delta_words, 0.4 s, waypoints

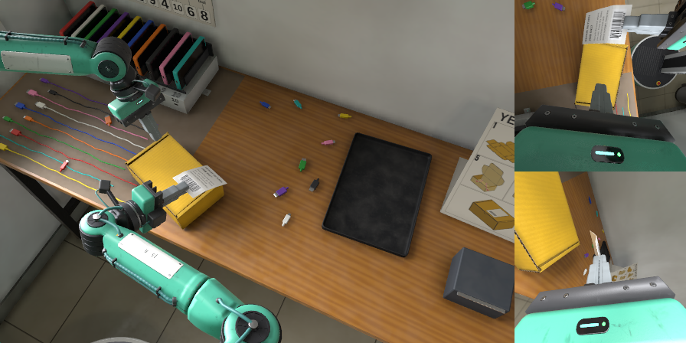R -206 867 477, 68 33 65, 23 -95 23, 0. L -275 829 604, 23 94 -24, -72 0 -70, 0. Base. Camera 1044, -3 86 51, 100 4 0

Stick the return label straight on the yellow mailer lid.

R left 65 down 23 away 67 tipaway 1 tipright 1 open 1 L right 0 tipaway 0 B500500500
